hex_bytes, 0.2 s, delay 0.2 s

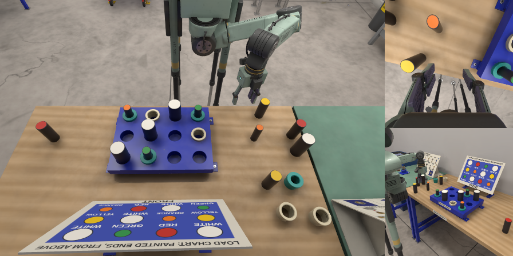R 221 620 542, 0 100 -1, -96 0 -28, 62. Base. Camera 770, 3 84 54, 100 -3 0

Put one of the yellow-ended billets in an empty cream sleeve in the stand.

7FE60E83C8008008007CE800800800
